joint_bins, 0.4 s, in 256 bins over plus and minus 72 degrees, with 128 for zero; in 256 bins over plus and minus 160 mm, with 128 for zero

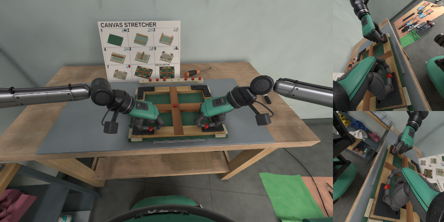R joints 85 75 -95 122 107 -50 -45, 375 -171 56, 0 1 -100, 16 99 1, 4, tips 18 33 106, 22 59 108, 7 45 63, -10 43 56, -22 42 51. L joints 94 53 -105 121 92 -40 -16, 374 39 53, 0 -1 -100, -17 98 -1, 3, tips 16 -33 106, 22 -59 108, 6 -45 63, -10 -43 56, -22 -42 51. Torso joints 293. Base. Head -3 46. Camera 113 -4 464, 64 -4 -77, -5 -100 0

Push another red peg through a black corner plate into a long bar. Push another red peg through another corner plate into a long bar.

127 128 128 128 127 129 128 0 129 128 128 128 128 128 128 128 128 128 128 128 128 128 128 128 128 128 128 128 128 128 0 129 128 128 128 128 128 128 128 128 128 128 128 128 128 128 128 128 128 128 128 128
